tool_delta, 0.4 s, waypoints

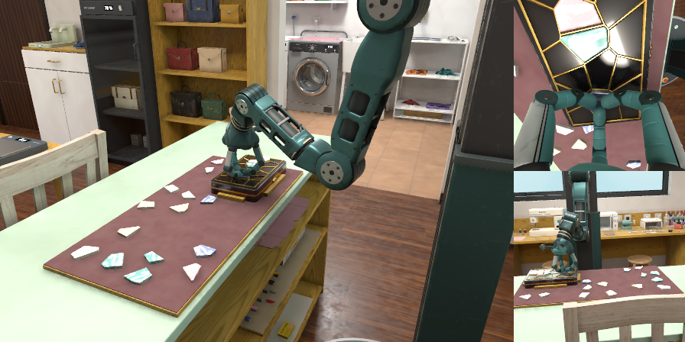R -45 452 1011, -1 100 1, 43 2 -90, 8, tips 0 -13 135, 10 6 134, -10 6 134. Base. Camera 506, 0 40 92, 100 0 0

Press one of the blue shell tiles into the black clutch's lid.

R483506481500500500547t500479504i520511503m481511503 B500500500
